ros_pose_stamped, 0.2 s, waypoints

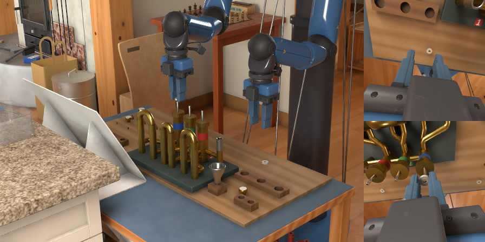R 546 3 217, 0 0 -100, 4 -100 0, 19. L 450 252 174, 0 0 -100, 0 -100 0, 35. Base. Camera 1668 1336 829, -60 -71 -37, -75 66 -3
right_pose: {position: {x: 0.5464, y: 0.0032, z: 0.2171}, orientation: {x: 1.000, y: 0.020, z: -0.002, w: 0.002}}
right_gripper: {position: 0.0185}
left_pose: {position: {x: 0.4496, y: 0.2520, z: 0.1744}, orientation: {x: 1.000, y: 0.000, z: 0.002, w: 0.000}}
left_gripper: {position: 0.0352}
base: {forward: 0.0000, left: 0.0000, turn_left: 0.000}

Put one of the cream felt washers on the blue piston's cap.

right_pose: {position: {x: 0.5468, y: 0.0023, z: 0.2158}, orientation: {x: 1.000, y: 0.020, z: -0.002, w: 0.001}}
right_gripper: {position: 0.0140}
left_pose: {position: {x: 0.4498, y: 0.2522, z: 0.1746}, orientation: {x: 1.000, y: 0.000, z: 0.002, w: 0.000}}
base: {forward: -0.0001, left: -0.0001, turn_left: 0.000}
